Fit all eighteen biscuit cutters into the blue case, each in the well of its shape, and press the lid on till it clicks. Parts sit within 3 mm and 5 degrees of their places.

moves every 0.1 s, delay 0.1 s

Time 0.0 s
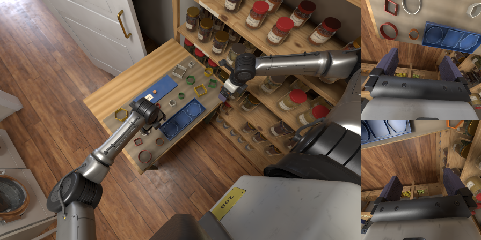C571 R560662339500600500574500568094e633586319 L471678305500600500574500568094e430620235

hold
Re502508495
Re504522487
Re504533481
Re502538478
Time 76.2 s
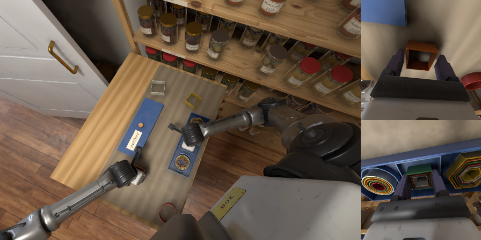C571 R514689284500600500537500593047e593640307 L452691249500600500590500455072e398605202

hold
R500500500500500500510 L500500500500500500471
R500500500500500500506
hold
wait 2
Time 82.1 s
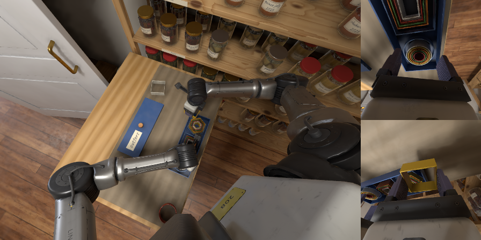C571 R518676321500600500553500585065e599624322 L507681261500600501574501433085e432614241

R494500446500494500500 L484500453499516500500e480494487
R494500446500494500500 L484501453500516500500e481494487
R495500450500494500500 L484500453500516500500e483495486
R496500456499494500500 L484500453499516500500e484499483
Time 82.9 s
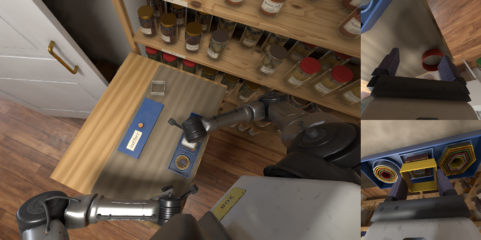C571 R514677285500600500539500592065e592637311 L494681220500600500534500406090e415616222

R501509500 L490500470500514500500e489510462
L493500480500511501500e493505475
R500501501 L496504488500507501500e497505482
L498510495499503500500e500509480
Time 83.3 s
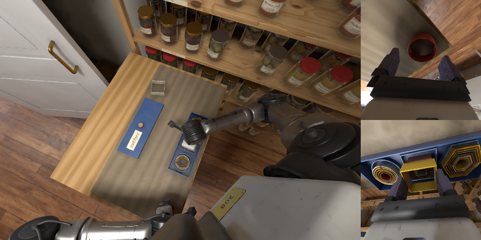C571 R514680284500600500538500592065e592638310 L490681209500600500515500401090e409621205

L499511499e501510482
L500506500500500500500
hold
hold
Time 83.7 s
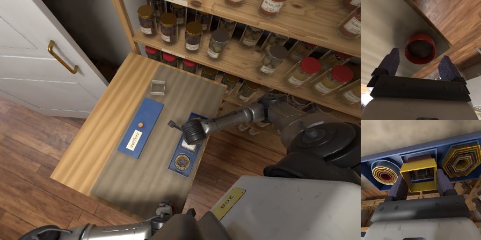C571 R514679284500600500538500592065e592638310 L489684208500600500514500401090e409624199

hold
L500500500500504500500e500502495
L500501501500508500500e501504491
R500503500 L500501500500509500500e501504492
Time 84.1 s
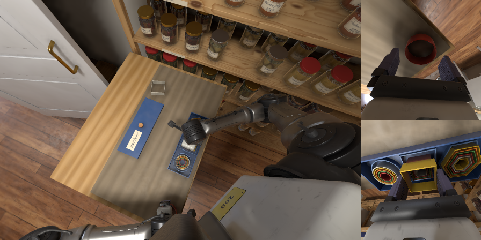C571 R514679284500600500538500592065e592638310 L489684208500600500510500400090e409624198

R500508500 L500503501500508500500e501503493
R499517500 L500510501e503507488
R499524500 L500517500e505510481
R500520499 L500514499e504509482
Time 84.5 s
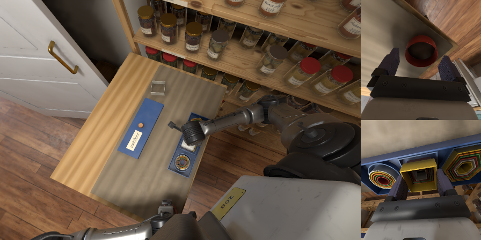C571 R514685284500600500538500592065e592639309 L489688208500600500501500400090e410626194

R500511499 L500507499e503506487
L500503501e501503493
hold
hold
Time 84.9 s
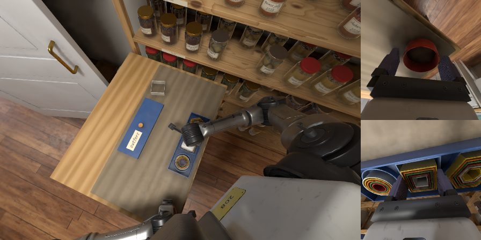C571 R514689284500600500538500592065e592640308 L489691208500600500501500400090e412629188

R501501500500499500510 L500500500500500500471
R501501500500499500506
R501501500500500500500
hold
hold
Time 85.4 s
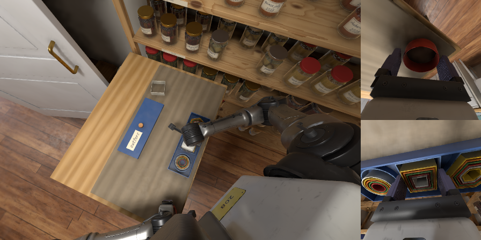C571 R514689284500600500538500593074e592640308 L489691208500600500501500400078e412629188

hold
R499497500 L500498500
R500486500 L500489500
R499476502 L500479502500501500500
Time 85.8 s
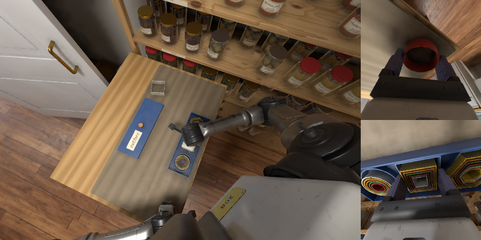C571 R514689284500600500538500593071e592640308 L489691208500600500501500400074e412629189

R494480510500498500500 L503474510500504500500
R489490520500496500519 L506473520500506500500
R484497531500495500500 L509479531500508500500
R480499538500495500500 L512487540500508500500
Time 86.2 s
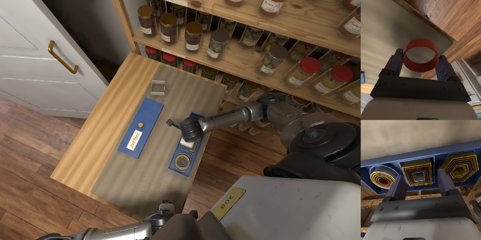C571 R512681288500600500535500594071e590638311 L491680212500600500496500400074e411627194

R478500542500495500500 L513494544500508500500
R477500543500496500500 L513498544500508500500
R477500543500496500500 L514500544500508500500
R477499542500495500500 L514500544500508500500
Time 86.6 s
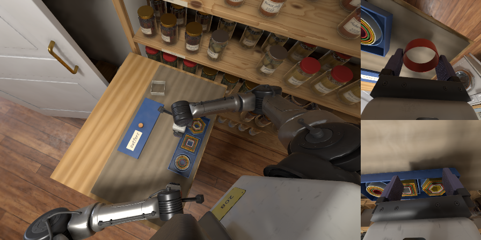C571 R503681305500600499528500596090e583634318 L496677230500600500484500401074e416626212

R477499543501495500500 L513500545501508500500
R477500543501495501500 L513500544501508499500
R477500542500496501500 L512499539500508499500
R478500542500496500500 L510499534500507500500
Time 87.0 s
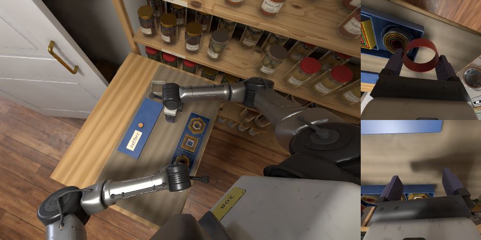C571 R492681324500600500521500598090e574631323 L502677249500600500472500404074e424623226

R477499542500495500500 L507500525501506500500
R477499542501495500500 L504501516501505500500
R477500542501495500500 L502505508
R477500542501495500500 L501509503
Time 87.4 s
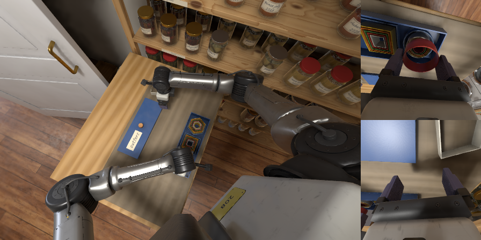C571 R482681342500600499514501599090e562627327 L505677261500600500463500407074e428620233

R479500538500496501500 L500508500
R482500532500496501500
R488500523501496500500
R492501515501497500500
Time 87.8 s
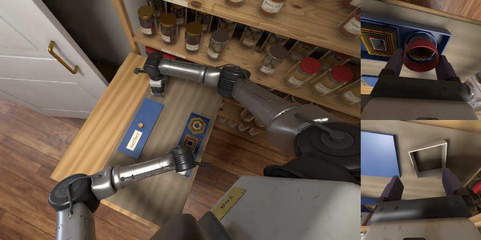C571 R474681358500600499508501600090e548622329 L505680261500600500462500407074e429621233

R497507507
R498511503
R500509500
hold
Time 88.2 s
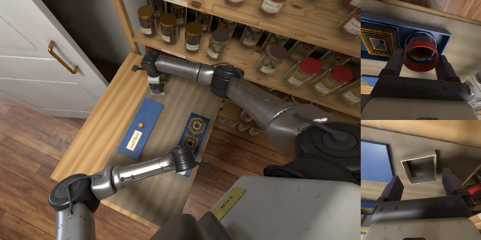C571 R471684363500600499505501600090e543621328 L505680261500600500462500407074e429621233

hold
hold
R500507500 L500503500
R500512500 L500508500
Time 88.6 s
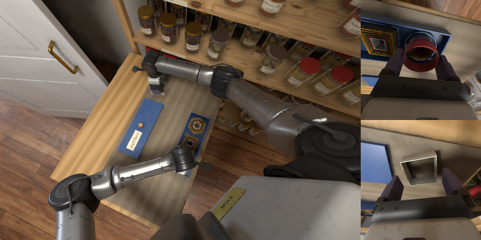C571 R471684363500600500505500600090e543621328 L505680261500600500462500407074e429621233

R500514499 L501517500
R500512499 L501524500
R500508500 L500520500
R500504500 L500511500
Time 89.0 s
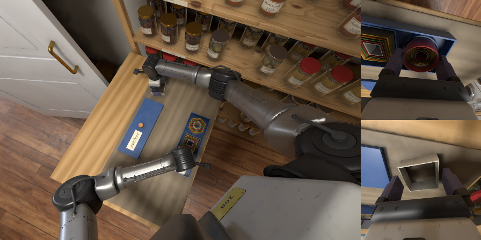C571 R471690362500600500505500600090e542623326 L505686261500600500462500407074e431624232

hold
L500501500
R501500500500500500471 L500501500500500500510
L500501500500500500504
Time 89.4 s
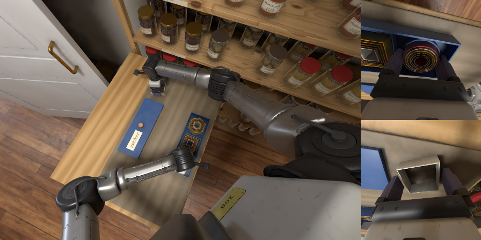C571 R471691362500600500505500600090e541623326 L505689262500600500462500407074e431625231

hold
hold
hold
L500500499
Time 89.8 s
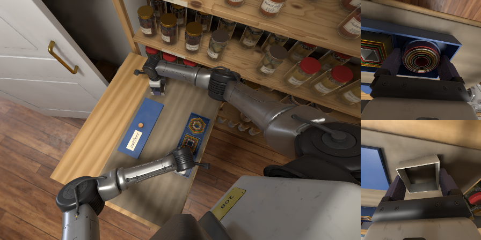C571 R471691363500600500505500600074e541623326 L505689262500600500462500407082e431625231

R500498500 L500497499
R500490500 L500486500
R500479499 L499476502
R503473495500501500500 L491480508500501500500
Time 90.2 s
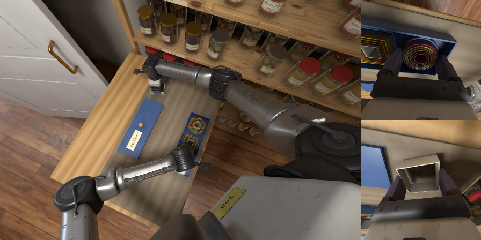C571 R471688362500600500505500600074e542623327 L505685261500600500462500407078e431624232

R507473488500502500500e521495510 L482490515500503500461
R513480477500504500500 L474497522499503500500
R518487467499505500500 L468500528500503500500e485481503
R522494459499505499500 L464500531500503500500e485481502
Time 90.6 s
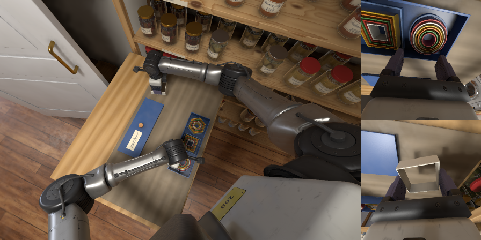C571 R475678355499600501509500600074e551621330 L497681269500600500459500409068e426619233

R523499456499505499500 L462500532500503500500
R524501455500505500500 L462500533500503500500
R525501455500505500500 L463500533500504500500
R525501455499505500500 L463500532500504500500
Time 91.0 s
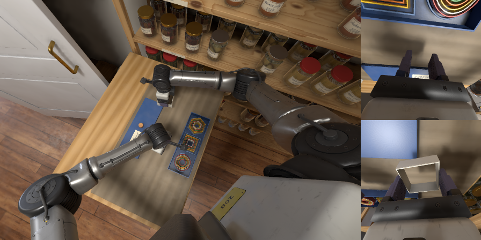C571 R485677337500600501517499599074e565626328 L481681283500600500455500411039e420611233

R524501455499505500500 L462500532501503500500
R524501455499505500500 L462500532501503500500
R524501455499505499500 L463499532500503500500
R524501455500505499500 L467500529500503500500
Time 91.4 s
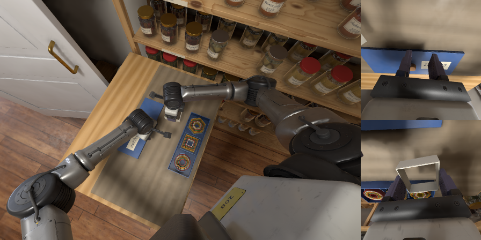C571 R496677317499600500524500597074e577630324 L464681297500600500450500413039e418607235

R524501455500505500500 L472500524500503501500
R524501455499505500500 L480500517
R524500457499505500500 L487501512501502500500
R521500461500505500500 L493509506
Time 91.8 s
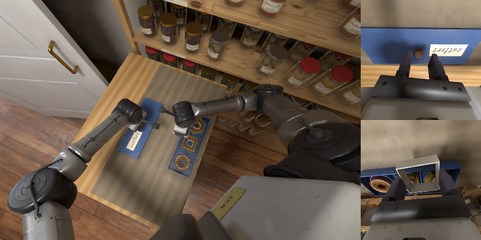C571 R506677298500600500531500595074e585634318 L453681306500600499447500415039e420605238

R518500466500505499500 L497515502
R513500475500504499500 L500512500
R508501485500502500500
R504506493
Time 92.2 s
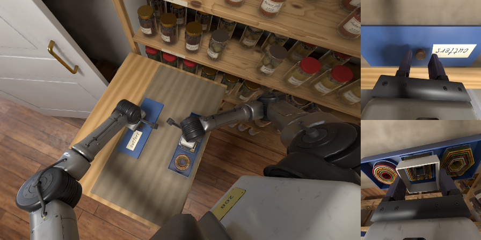C571 R514677285500600500538500593074e590637312 L452686307500600500446500416039e422607238

R502509498 L500500500
R501507499 Le499497501
hold
hold
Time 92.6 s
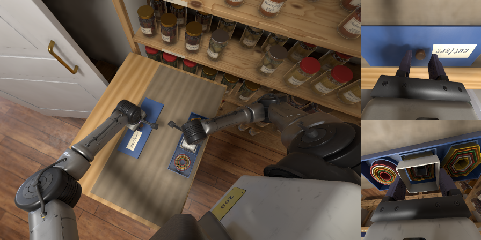C571 R514679284500600500538500593074e592638310 L452686307500600500446500416039e422607238

hold
R500503500 L500506500
R500508499 L500512501500501500500
R501518499 L500514501
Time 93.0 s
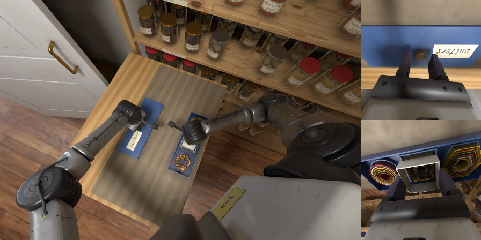C571 R514680284500600500538500593074e592638310 L452688307500600500446500416039e422607238

R501524499 L500512500
R500519500 L500508500
R499511500 L500504500
hold
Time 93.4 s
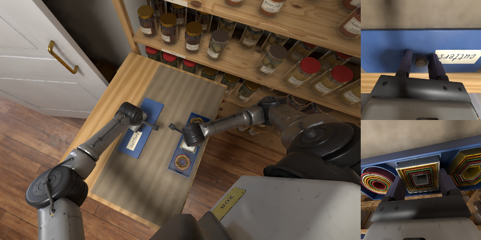C571 R514688284500600500538500593074e593639308 L452692307500600500445500416039e425610239

R500501500
hold
R500501500500500500510 L500500500500500500461
R500501500500500500505
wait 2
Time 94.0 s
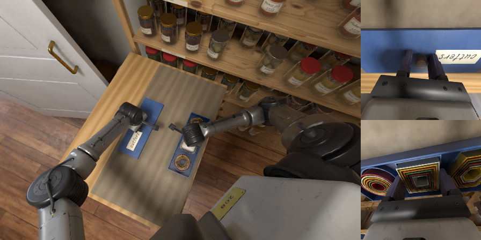C571 R514689284500600500537500593074e593640308 L452692307500600500445500416033e425610239

hold
hold
R500492500 L500494500
R500479500 L500484500
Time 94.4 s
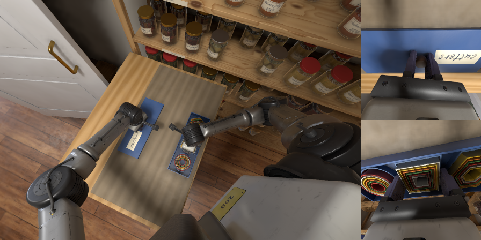C571 R514689284500600500537500593079e593640308 L452692307500600500445500416023e425610239

R502475505500501500500 L500475500
R506483515500502500500 L501471500
R510489525500503500500e512483515 L509474497
R514489534500503500500 L521482493
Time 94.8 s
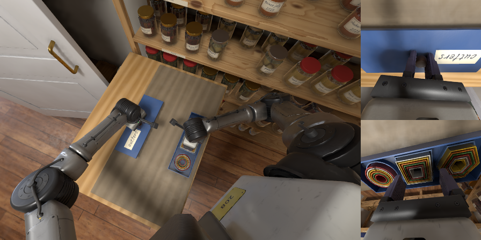C571 R516681288500600500539500592079e594637310 L453682307500600501445500416023e421606238

R516487539500503500500 L532491489e502496504
R517487540500503499500 L541497485e507501506
R517487540500504499500 L546499483e510505507
R516487540500503500500 L547500482
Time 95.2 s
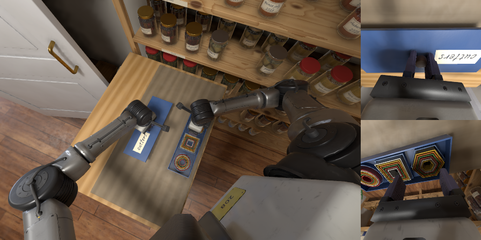C571 R523675304500600500544500590079e602626318 L467678301500600500445500416023e421604239

R516486540500503500500 L547500482
R516486540500503500500 L546499483
R516487539500503500500 L546499483
R514488535500503500500 L546500483
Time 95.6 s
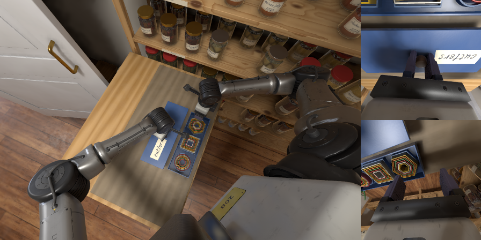C571 R530669322500600499548500588079e610615323 L487678294500600500445500416023e427607242

R511491528500503500500 L544500483
R508495519501502500500 L540500484
R504500511501502500500 L534499487
R502504504500501500500 L528499490
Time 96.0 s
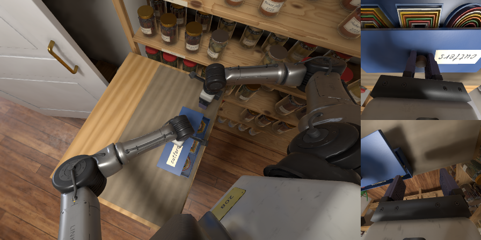C571 R534666332500600500551500586079e614607325 L506678287500600500445500416023e436612246

R500505501 L521500492
L514500495
L508502497500499500500
L504505499
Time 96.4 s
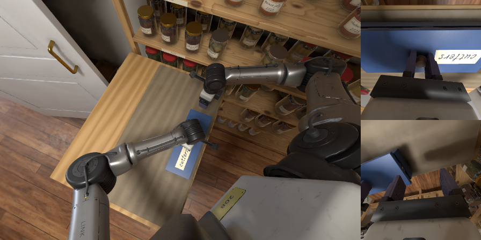C571 R534667333500600500552500586079e614607325 L514678284500600500445500416023e442614248

L501506499
L500504499
L500502500
R500500500
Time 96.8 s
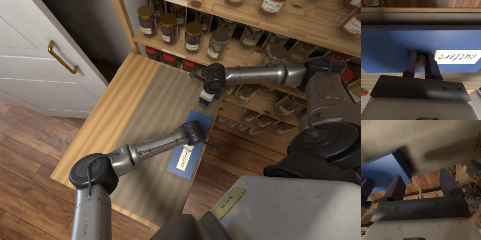C571 R534667333500600500552500586079e614607325 L514680284500600500446500416023e443616248

L500500501
L500500500
L500500500
L500500500
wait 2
L499500501500501500500
L499500502
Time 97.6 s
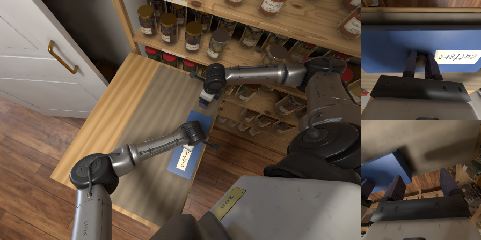C571 R534667333500600500552500586079e614607325 L515681284500600500446500416023e444616248

hold
L500501501
L500504500
L500506500
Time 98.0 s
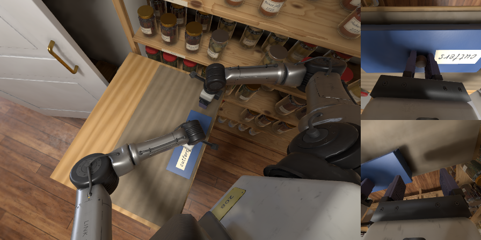C571 R534667333500600500552500586079e614607325 L514681285500600500445500416023e444616248

L500506500
L500505500
L500503500
hold
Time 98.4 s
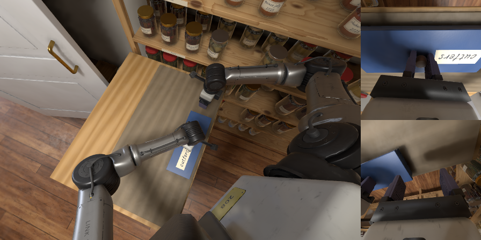C571 R534667333500600500552500586079e614607325 L514684284500600500445500416023e444617247

L500500500
hold
L500501500
L500504500e502498502
L500508500
L500512500
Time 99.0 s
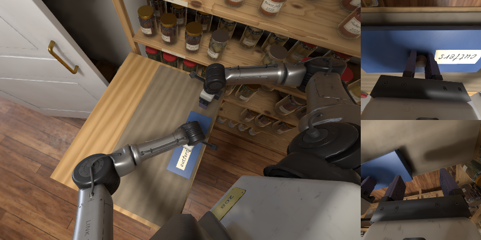C571 R534668333500600500552500586079e614607325 L514684284500600500445500416023e444617247

L500514500
hold
L500513500
L500507500
L500501500
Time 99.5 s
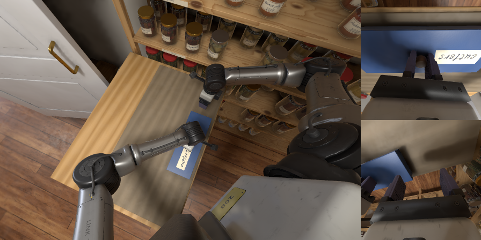C571 R534668333500600500552500586079e614607325 L514685284500600500445500416023e445617247

L500498500
L500495500
hold
hold
